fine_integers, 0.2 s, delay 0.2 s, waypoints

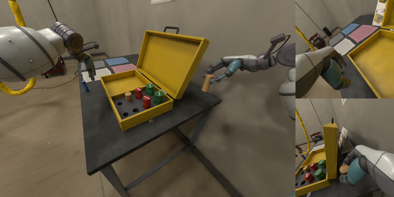R 570 -495 212, 23 67 -71, 95 -32 0, 30, tips 22 32 153, 30 83 154, 6 83 155. L 944 71 163, 0 0 -100, -100 -1 0, 49, tips 21 -24 153, 30 -93 155, 5 -93 154. Base. Head -22 38. Camera 258 -32 442, 73 -29 -62, -37 -93 0
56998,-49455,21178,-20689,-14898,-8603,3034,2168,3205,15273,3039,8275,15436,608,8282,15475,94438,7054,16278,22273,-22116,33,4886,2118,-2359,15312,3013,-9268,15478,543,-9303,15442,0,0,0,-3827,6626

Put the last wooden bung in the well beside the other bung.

55057,-45044,26152,-21910,-13640,-8928,1612,2361,5463,14667,2974,6843,15053,652,7326,15167,99022,11388,16314,22224,-22294,136,4885,2120,-2371,15314,3009,-9347,15475,547,-9323,15439,-1,2,0,-3820,6626
